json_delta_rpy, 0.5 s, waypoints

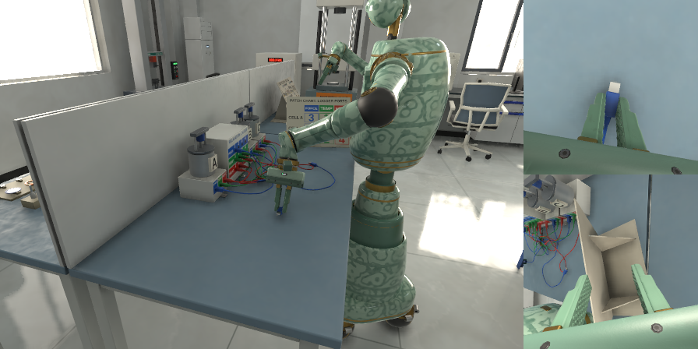R 353 -458 314, 35 55 -75, 26 -83 -49, 50. L 324 519 30, 2 40 -92, 100 -3 1, 14. Base. Camera 131 1314 499, 28 -87 -40, -95 -31 1

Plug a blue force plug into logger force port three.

{"right": {"position": {"x": -0.1, "y": -0.1, "z": 0.0}}, "left": {"position": {"x": 30.4, "y": -55.4, "z": 53.3}, "rotation": {"roll": 0.3, "pitch": -0.1, "yaw": -16.5}, "grip": 0.00}, "base": {"forward": 0.1, "left": 0.0, "turn_left": 0.0}}
